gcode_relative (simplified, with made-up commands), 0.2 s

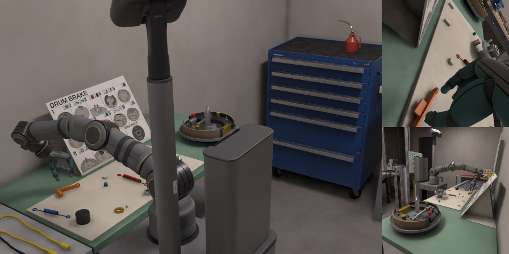R 566 -34 920, -14 5 -99, -33 -94 -1, 20, tips 13 17 104, 13 62 105, 5 37 63. Base. Camera -653 853 1689, 55 -74 -38, -81 -59 -3

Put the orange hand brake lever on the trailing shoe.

G91 G1 X-0.8 Y0.6 Z-11.3 A0.0 B0.0 C0.0 S20.5
